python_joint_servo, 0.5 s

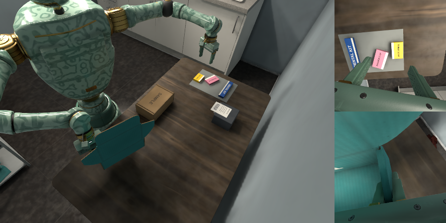R joints 92 33 -106 105 71 -80 107, 547 -129 134, 49 0 -87, 2 -100 1, 9. L joints 118 98 -111 80 121 -106 -71, 330 667 210, 2 0 -100, -100 -5 -2, 77. Torso joints 314. Base. Camera 992 -119 945, -49 38 -79, 57 82 4
right.servo_j([1.606, 0.568, -1.852, 1.837, 1.248, -1.401, 1.870])
right.gripper.move(0.009)
left.servo_j([2.058, 1.706, -1.933, 1.401, 2.119, -1.850, -1.236])
left.gripper.move(0.077)
torso.move(0.314)
base.move(0.000, 0.000, 0.000)

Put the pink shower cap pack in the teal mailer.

right.servo_j([1.605, 0.569, -1.851, 1.839, 1.247, -1.399, 1.870])
right.gripper.move(0.000)
left.servo_j([2.058, 1.707, -1.933, 1.402, 2.118, -1.850, -1.235])
base.move(-0.019, 0.090, -0.044)
